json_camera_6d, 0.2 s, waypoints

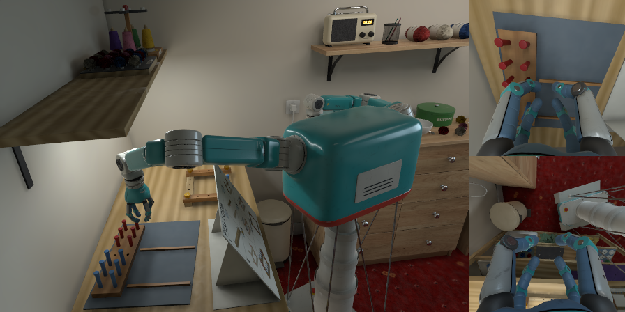R 360 -41 1514, 5 91 42, -55 37 -75, 40, tips 0 -27 123, 27 0 123, 0 26 123, -26 0 123. L -318 208 1118, 5 90 44, 63 -37 68, 26, tips 0 20 123, 20 0 123, 0 -20 123, -20 0 123. Base. Camera 792, -5 -90 -44
{"right": {"position": [0.360, -0.041, 1.514], "rotation": [0.832, 0.196, -0.519, -0.553, 0.373, -0.745], "gripper": 0.040, "thumb": [0.000, -0.027, 0.123], "index": [0.027, 0.000, 0.123], "middle": [0.000, 0.026, 0.123], "ring": [-0.026, 0.000, 0.123]}, "left": {"position": [-0.318, 0.208, 1.118], "rotation": [-0.772, -0.242, 0.588, 0.634, -0.366, 0.681], "gripper": 0.026, "thumb": [0.000, 0.020, 0.123], "index": [0.020, 0.000, 0.123], "middle": [0.000, -0.020, 0.123], "ring": [-0.020, 0.000, 0.123]}, "base": [0.000, 0.000, 0.000]}

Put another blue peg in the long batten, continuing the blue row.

{"right": {"position": [0.360, -0.042, 1.514], "rotation": [0.832, 0.195, -0.520, -0.553, 0.372, -0.745], "gripper": 0.040, "thumb": [0.000, -0.027, 0.123], "index": [0.027, 0.000, 0.123], "middle": [0.000, 0.026, 0.123], "ring": [-0.027, 0.000, 0.123]}, "left": {"position": [-0.352, 0.228, 1.081], "rotation": [-0.777, -0.238, 0.582, 0.627, -0.368, 0.687], "gripper": 0.026, "thumb": [0.000, 0.020, 0.123], "index": [0.020, 0.000, 0.123], "middle": [0.000, -0.020, 0.123], "ring": [-0.021, 0.000, 0.123]}, "base": [0.000, 0.000, 0.001]}
